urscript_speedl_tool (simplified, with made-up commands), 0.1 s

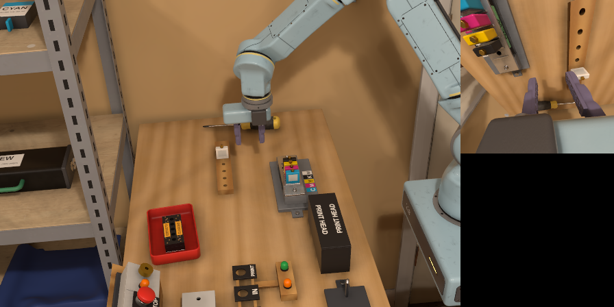R 14 800 1208, 0 100 0, -100 0 -5, 42. Base. Camera 1755, -4 57 82, 100 7 0

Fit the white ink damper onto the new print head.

speedl(in_tool([-0.119, 0.173, 0.025, 0.00, 0.00, 0.00]), a=5)
rq_move(107)
set_base([0.000, 0.000, 0.00])
